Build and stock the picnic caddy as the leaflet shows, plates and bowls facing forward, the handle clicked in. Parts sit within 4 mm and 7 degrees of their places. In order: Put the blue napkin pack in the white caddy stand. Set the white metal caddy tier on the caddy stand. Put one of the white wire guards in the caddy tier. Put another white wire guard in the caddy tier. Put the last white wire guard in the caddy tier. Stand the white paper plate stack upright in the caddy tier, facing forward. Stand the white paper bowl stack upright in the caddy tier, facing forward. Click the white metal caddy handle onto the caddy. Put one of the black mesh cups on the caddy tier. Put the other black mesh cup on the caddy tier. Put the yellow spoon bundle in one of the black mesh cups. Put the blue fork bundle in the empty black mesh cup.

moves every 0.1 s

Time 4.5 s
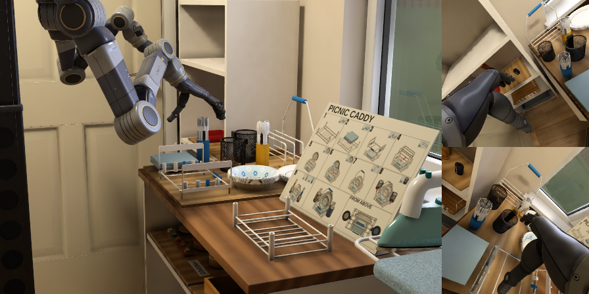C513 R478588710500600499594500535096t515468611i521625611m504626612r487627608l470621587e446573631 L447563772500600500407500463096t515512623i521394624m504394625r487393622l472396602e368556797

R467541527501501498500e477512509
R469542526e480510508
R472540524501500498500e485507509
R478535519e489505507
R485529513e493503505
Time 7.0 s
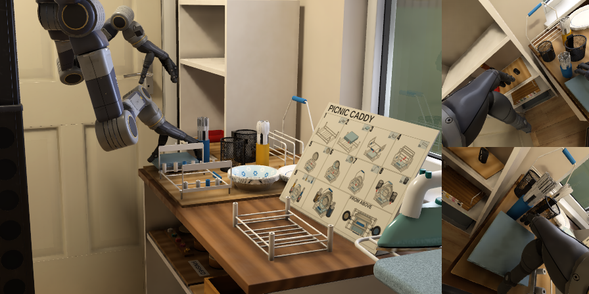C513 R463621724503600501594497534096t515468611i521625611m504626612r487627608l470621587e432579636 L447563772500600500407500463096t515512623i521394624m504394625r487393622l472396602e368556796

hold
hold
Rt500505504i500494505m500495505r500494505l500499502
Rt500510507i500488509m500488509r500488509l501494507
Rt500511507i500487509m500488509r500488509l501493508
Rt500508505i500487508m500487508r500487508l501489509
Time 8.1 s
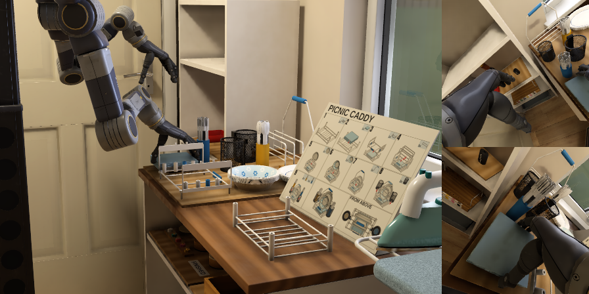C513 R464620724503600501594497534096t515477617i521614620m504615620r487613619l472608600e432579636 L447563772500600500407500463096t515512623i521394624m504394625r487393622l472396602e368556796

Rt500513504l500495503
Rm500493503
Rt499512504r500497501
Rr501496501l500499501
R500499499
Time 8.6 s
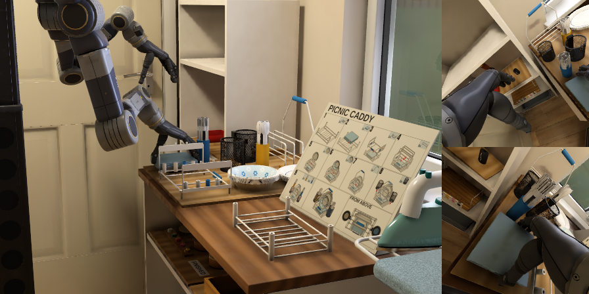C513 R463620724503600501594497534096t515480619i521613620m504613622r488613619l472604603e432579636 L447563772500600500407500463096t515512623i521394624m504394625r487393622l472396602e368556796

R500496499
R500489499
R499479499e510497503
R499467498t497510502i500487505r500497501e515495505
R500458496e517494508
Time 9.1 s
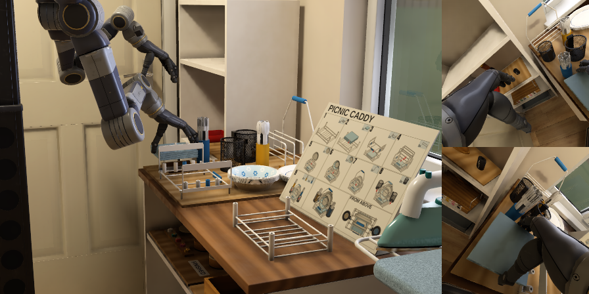C513 R464609724503600501594497534096t516481619i521614620m504613622r488613619l472603603e436578637 L447563772500600500407500463096t515512623i521394624m504394625r487393622l472396602e368556797

R501451493499500501500e519493509
R503449486499500503500e519492508
R508455474498500505500t496508502m501492502e514494499
R515467463497500507500e508496489
R522483456497500509500e499499479
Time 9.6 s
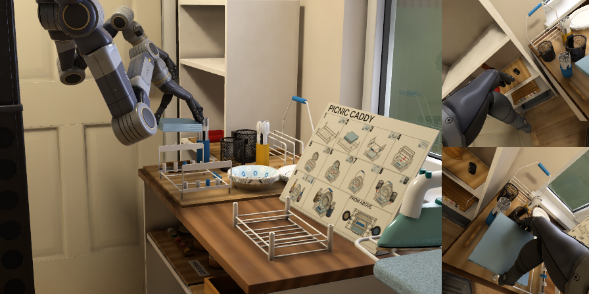C513 R468587711494600498594506534096t515480619i521614621m504613622r488613619l472603603e443575637 L447563772500600500407500463096t515512623i521394624m504394625r487393622l472396602e368556796

R529495453496500509500 L499499498
R533500454496500509500
R535500456497500508500
R536499457497501507500
R537498458497501506500e509491481
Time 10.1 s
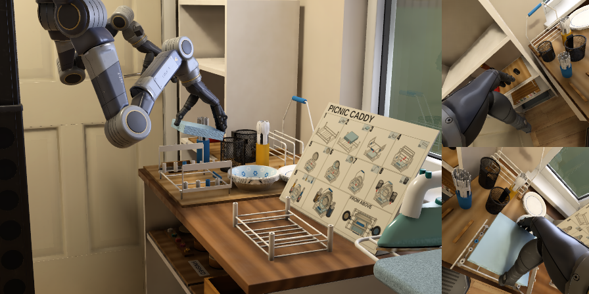C513 R486587687478597493592523533096t515480619i521613621m504613622r488613619l472603603e441574625 L447563772500600500407500463096t515512623i521394624m504394625r487393622l472396602e368556797

R538497458498500504500e511489480
R538497458498500503500e510489482
R537497458e509489483
R536497459
R535497458
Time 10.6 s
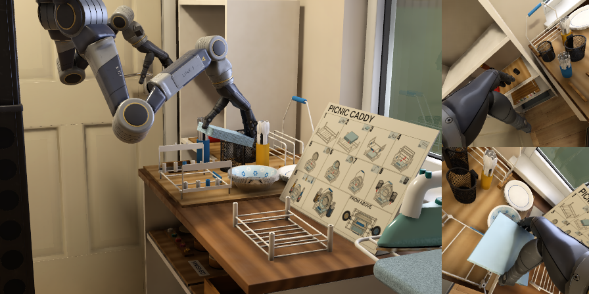C513 R506585663474596491590528532096t515480619i522613621m504613622r488613619l472603603e445568615 L447563772500600500407500463096t515512623i521394624m504394625r487393622l472396602e368556796

R535497457501501499500
R533497456501501497500
R531497455501500495500e500491484
R530498453502500494500e498492483
R527499452503500493500e495495486
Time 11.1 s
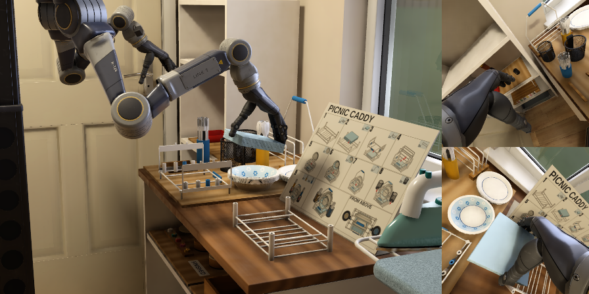C513 R523585638481598494592520533096t515480619i522613621m504613622r488613619l472603603e446564607 L447563772500600500407500463096t515512623i521394624m504394625r487393622l472396602e368556796

R524500451503500492500e492497488
R520502450503500491500e490498489
R516504448503501490500e488501490
R512506446503501490500t498508502m500492502e487502491
R509509446503500491500e489500492
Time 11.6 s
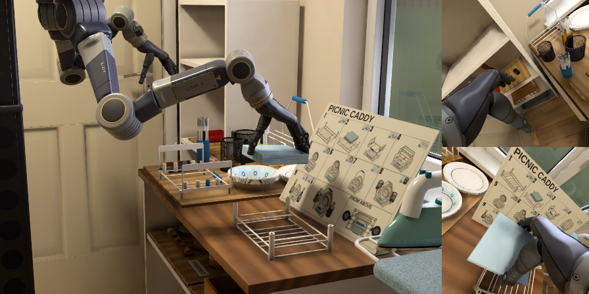C513 R533587610497600500594503533096t515480619i521613621m504613622r488613619l472603603e440563601 L447563772500600500407500463096t515512623i521394624m504394625r487393622l472396602e368556797

R506513447502500493500
R503519449
R500526453500500498500
R498533460
R497537468
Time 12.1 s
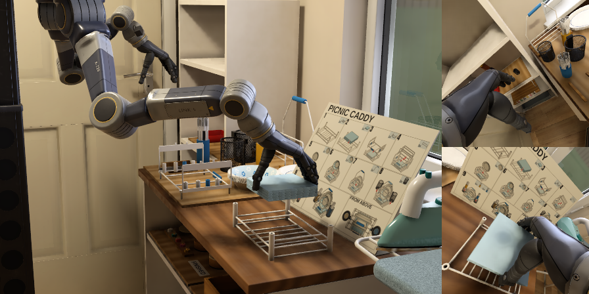C513 R534601585502600501594497533096t515480619i521613621m504613622r488613619l472603603e437562598 L447563772500600500407500463096t515512623i521394624m504394625r487393622l472396602e368556796

R498537481
R498533491
R498523498
R499513500
R499506501
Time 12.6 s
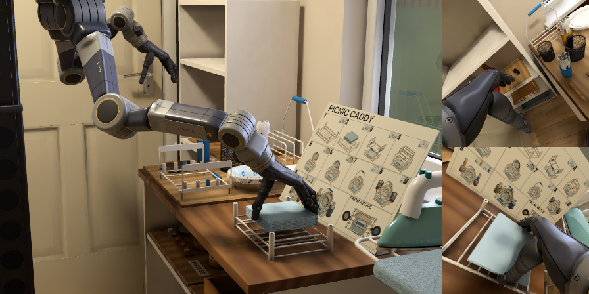C513 R534615581502600501594497533096t515480619i521613621m504613622r488613619l472603603e438563600 L447563772500600500407500463096t515512623i521394624m504394625r487393622l472396602e368556796

hold
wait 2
Rt499507502i499488504r501496501
R498498501
hold
R498498501
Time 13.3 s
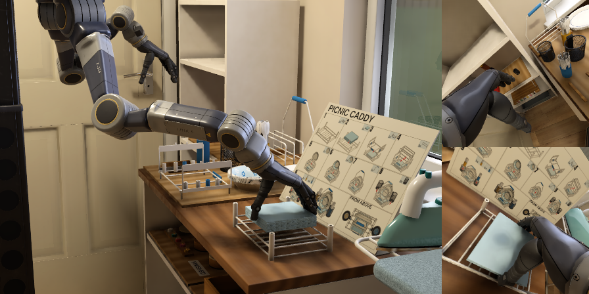C513 R533615581503600501594497533096t516479619i521613621m504612623r488612619l472603603e438563600 L447563772500600500407500463096t515512623i521394624m504394625r487393622l472396602e368556796

hold
R499499501
hold
R499500500501500500500
R500503500502500500500
R501506500503499500500
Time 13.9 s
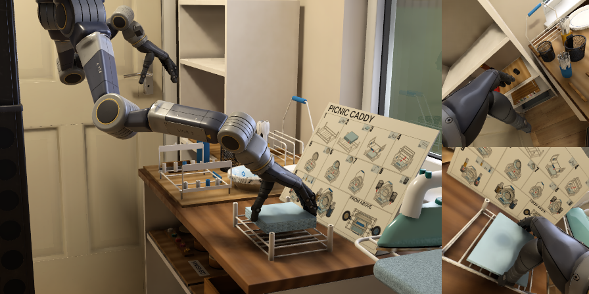C513 R533616581502600503594497533096t516479619i521613621m504612623r488612619l472603603e438563600 L447563772500600500407500463096t515512623i521394624m504394625r487393622l472396602e368556796

R501509500
R500510499501500500500
R499508500
R499506500
Rt497508502r500498501
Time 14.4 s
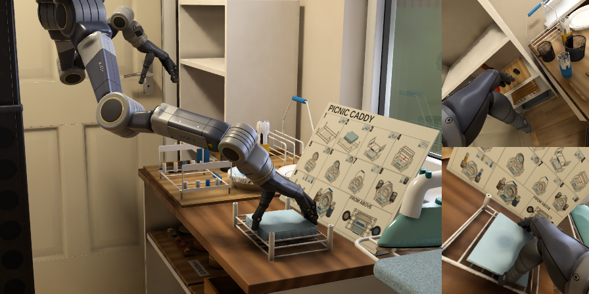C513 R534621581502600505594496533096t516479619i521613621m504612623r488612619l472603603e441562600 L447563772500600500407500463096t515512623i521394624m504394625r487393622l472396602e368556796

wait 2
Rr500496501
Rt498506502i500493503m500495501r500498501
Rt500501501i500498501m500499501r500499500
Rt500499499i500501499m500501499r500501499l500501500
Rt499498498i500502498m500502498r500503498l500502499
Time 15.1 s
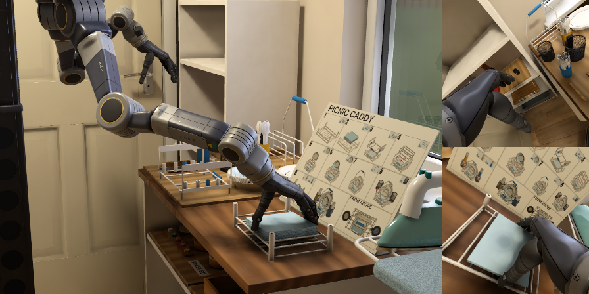C513 R534621581502600505594496533096t516478618i521614620m504614622r488613618l472603603e441562600 L447563772500600500407500463096t515512623i521394624m504394625r487393622l472396602e368556796

Rt500497498i500503498m500503498r500504498l500504498
Rt500496497i500506496m500506496r500505496l501504497
Rt499492494i500510492m500510492r500508494l500514489
Rt499494496i500507494m500508493r500508494l499513490
Rt500497498m500504496
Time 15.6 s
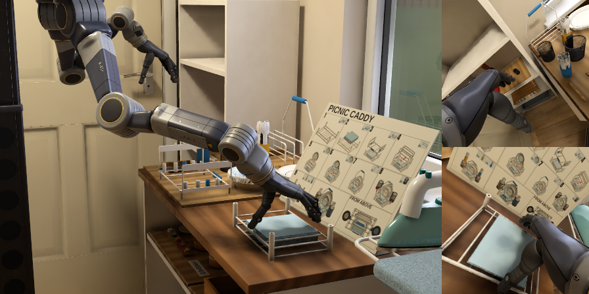C513 R534621581502600505594496533096t514469612i521624613m504624614r488623611l472615595e441562600 L447563772500600500407500463096t515512623i521394624m504394625r487393622l472396602e368556796

Rr500502498l499505495
R499498500l499504496
R499492500l499503497e498498496
R499485500i500499500
R499478500
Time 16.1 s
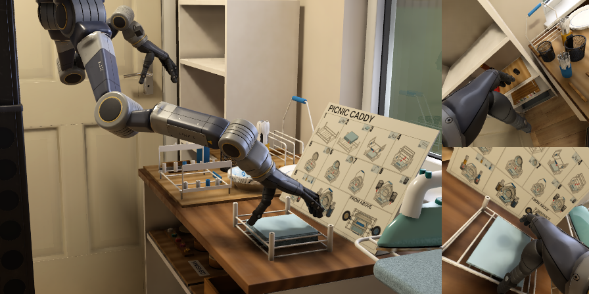C513 R534618581502600505594496533096t515469612i521624612m504624613r488625610l471620589e440562599 L447563772500600500407500463096t515512623i521394624m504394625r487393622l472396602e368556796

R499476501
R498481500
R498488500
R499494501
hold
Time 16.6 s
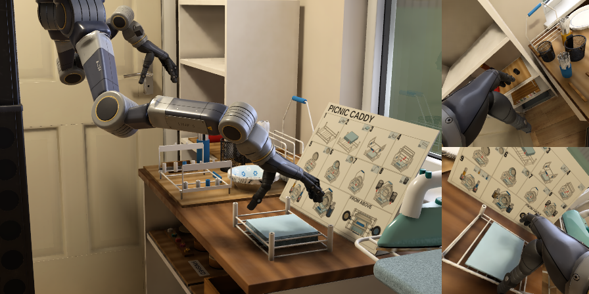C513 R534610581502600504594496533096t515469612i521623612m504624613r488625610l471621589e439561598 L447563772500600500407500463096t515512623i521394624m504394625r487393622l472396602e368556796

hold
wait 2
R499499500t500501501i500499502
Rt500505504i500495506m500496503r500498502
Rt500511507i500488509m500490507r500493505l500496504
Rt503515509i500484510m500486510r500487509l501491508
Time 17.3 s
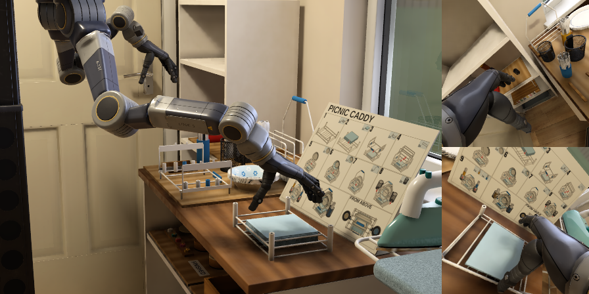C513 R534610581502600505594496533096t515474616i521618618m504620617r488622612l471620590e439561598 L447563772500600500407500463096t515512623i521394624m504394625r487393622l472396602e368556796

Rt502513507m500486509r500490507l501488510
Ri500493503r500489507l500492507
Rt498504501l500495504
Rl500496503
hold
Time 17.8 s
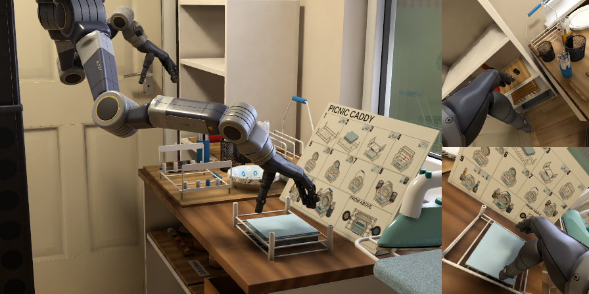C513 R534610581502600505594496533096t516488623i521606624m504606625r488607622l471607601e439561598 L447563772500600500407500463096t515512623i521394624m504394625r487393622l472396602e368556796

hold
hold
hold
R498504502499499500500t500511502i500490502m500495500r500495500l501496502
R498508504497499501500t500518502i500483502m500488500r500488500l501491505
R498509504497500501500t500516501m500488500r500489500
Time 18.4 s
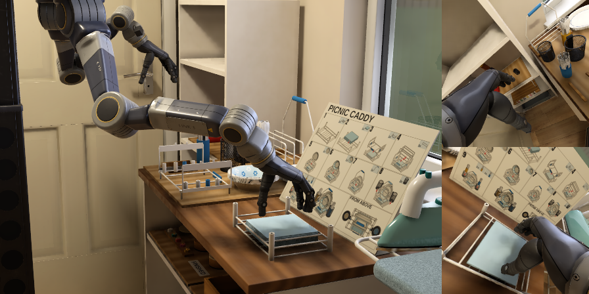C513 R533613582501600502594498534079t515501625i521592626m504598625r488598622l472599605e439562599 L447563772500600500407500463096t515512623i521394624m504394625r487393622l472396602e368556796

R498506503497500501500t500511500i500490500m500488500r500489500l500494503
R498503502t500510500i500491500m500488500r500489500l500491503
Rt500512500i500491500m500488500r500489500l500489503
Rt500511500i500490500m500488500r500489500l500490502
Rt500509500i500489500m500488500r500488500l500487500
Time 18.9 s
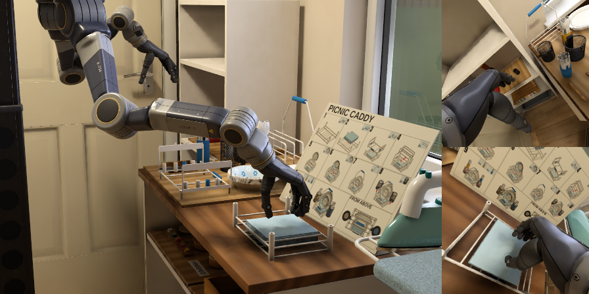C513 R533614583500600500594500534049t515516625i521579626m504581626r488583622l472586609e438562599 L447563772500600500407500463096t515512623i521394624m504394625r487393622l472396602e368556796

Rt500509500i500487500m500488500r500488500l500489500
Rt500509500i500493500m500488500r500488500l500490500
Rt500503500i500494500m500494500r500494500l500494500
Rt500504500m500496500r500494500l500496500
Rt500503499i500495499m500499499l500495500
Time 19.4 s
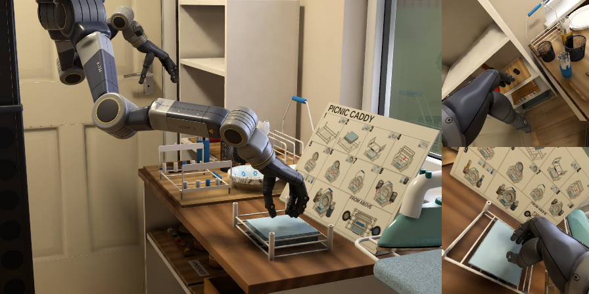C513 R533614583500600500594500534024t515527625i521566626m504566626r488567622l472571609e438562599 L447563772500600500407500463096t515512623i521394624m504394625r487393622l472396602e368556796

Rt500501500i500499500m500499500r500498500l500499500
Rt500501500m500499500l500497500
Ri500501500
Rt500501500
hold
R499500500
R498503500
R498508500
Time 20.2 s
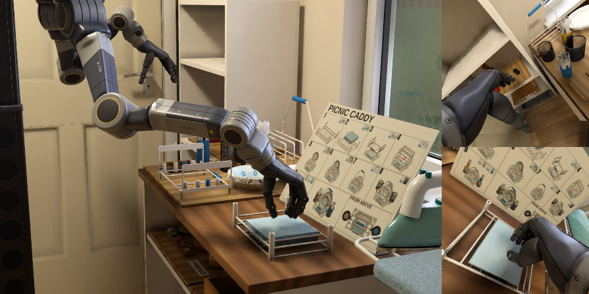C513 R533615582500600500594500534022t515528625i521565626m504565625r488566622l472567609e438563599 L447563772500600500407500463096t515512623i521394624m504394625r487393622l472396602e368556796

R499511500500501500500
R499511500
R498507500
hold
hold
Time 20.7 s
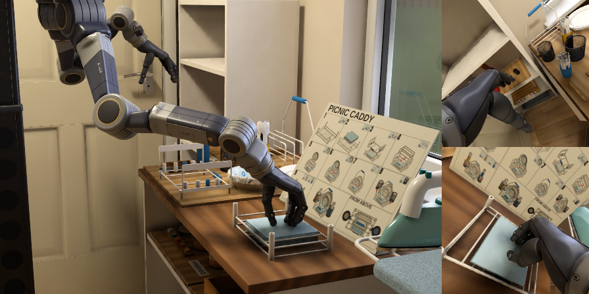C513 R533619582500600500594500533021t515529624i521565626m504565625r488566622l472567609e439563600 L447563772500600500407500463096t515512623i521394624m504394625r487393622l472396602e368556796

hold
R499500500
hold
hold
R499501500
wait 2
R499500501
R499501502
hold
R498501502
R498500503
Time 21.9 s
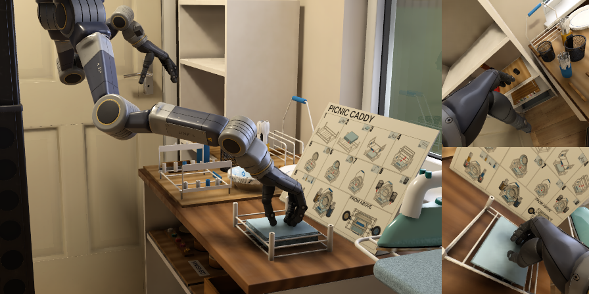C513 R533619583500600500594500533021t514529624i521565626m504565625r488566622l472567609e438563601 L447563772500600500407500463096t515512623i521394624m504394625r487393622l472396602e368556796

R498501503500500501500
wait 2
Rt501501500i499500500
R498501501
R498501502
R498501502
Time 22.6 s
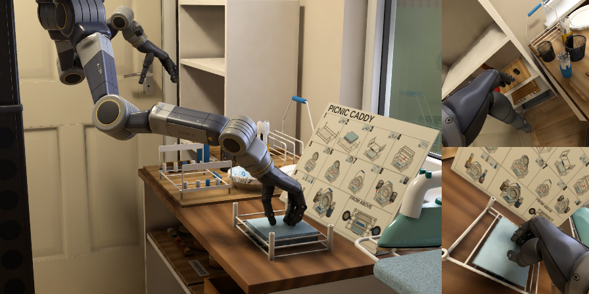C513 R532619584500600500594500533020t515529624i520565625m504565625r488566622l472567609e438564601 L447563772500600500407500463096t515512623i521394624m504394625r487393622l472396602e368556796

R498501503t501500500
Ri501500500
R498501502
Rt501499500i501501500
hold
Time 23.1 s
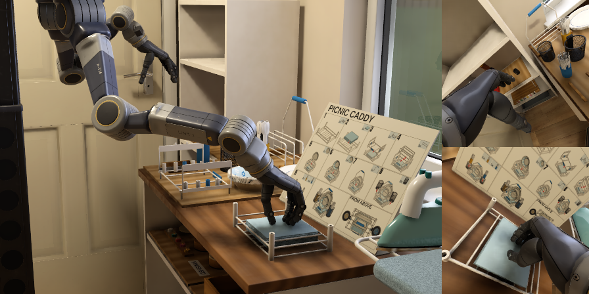C513 R532619585500600500594500533020t515529624i521564625m504565625r488566622l472567609e438564601 L447563772500600500407500463096t515512623i521394624m504394625r487393622l472396602e368556796

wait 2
R498502500t500499500
R498503500
hold
R498504501i500501500
R498504502
R498504503i500502500
R497504503m500501500
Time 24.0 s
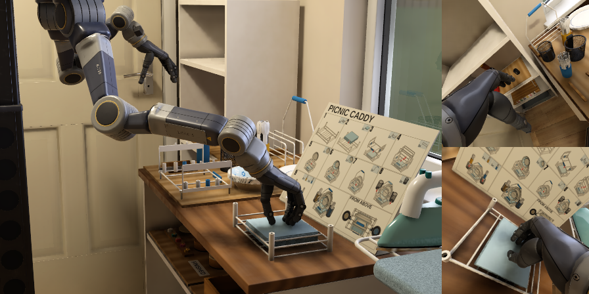C513 R532619585500600500594500533021t515529624i521565625m504564625r488566622l472567609e438564602 L447563772500600500407500463096t515512623i521394624m504394625r487393622l472396602e368556796

R497504503i500501501
R497504503t501501500i500501500m499500500
Rt502506499i500498500m500498500
Rt502512497i500495499m500496499
R498504502t502512497
